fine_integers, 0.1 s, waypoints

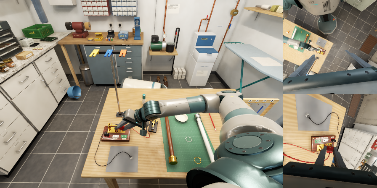R 544 -207 137, 51 38 -77, 43 66 61, 29. L 442 15 712, 0 0 -100, 0 100 0, 128. Camera 124 -50 751, 63 -43 -65, -57 -82 0
54415,-20690,13692,8418,25039,7855,2876,44249,1454,71222,3,-31396,-22,12800

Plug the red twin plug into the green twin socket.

52825,-20716,12653,8526,25878,3851,7,44235,1443,71233,3,-31403,4,12800
